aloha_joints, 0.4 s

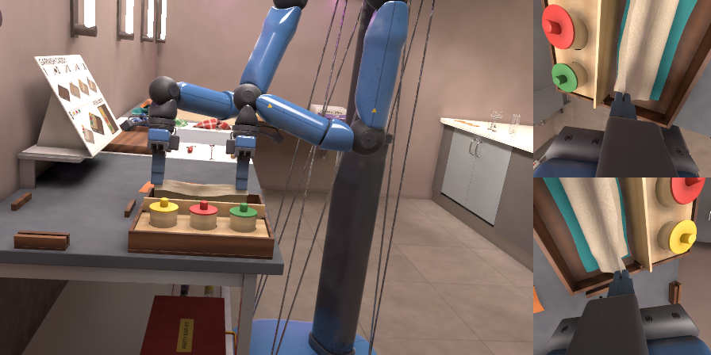R joints -21 21 80 11 -89 -133, 556 16 954, 11 25 -96, 41 87 28, 2. L joints -33 -7 115 -17 -110 3, 364 104 955, 11 25 -96, -40 -88 -27, 2. Torso joints 805. Base. Camera 895 1104 1286, -50 -83 -26, -87 49 10
[-0.576, -0.118, 2.009, -0.293, -1.919, 0.056, 0.02, -0.371, 0.363, 1.403, 0.197, -1.561, -2.315, 0.02, 0.805, 0.000, 0.000, 0.000]

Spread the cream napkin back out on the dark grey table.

[-0.575, -0.118, 1.995, -0.291, -1.905, 0.059, 0.03, -0.370, 0.363, 1.387, 0.197, -1.546, -2.318, 0.03, 0.842, 0.000, 0.000, 0.000]
